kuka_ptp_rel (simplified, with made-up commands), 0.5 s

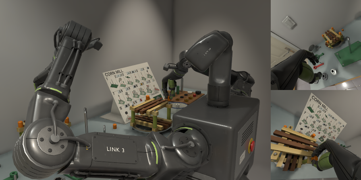R joints 111 83 -81 123 76 -95 57, 399 -380 165, -1 0 -100, 93 -36 -1, 10, tips 14 32 125, 23 53 125, 6 60 125, -10 43 57, -21 42 52. L joints 131 64 -78 111 95 -106 52, 383 293 308, 0 0 -100, -100 -10 0, 32, tips 15 -23 124, 24 -71 125, 7 -70 125, -10 -40 66, -21 -39 60. Torso joints 259. Base. Camera -232 742 545, 58 -77 -26, -80 -59 -2

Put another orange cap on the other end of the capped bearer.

R: PTP_REL {A1 -0.75, A2 0.42, A3 -0.39, A4 1.75, A5 -2.13, A6 1.37, A7 1.28}
R: GRIP(0.0)
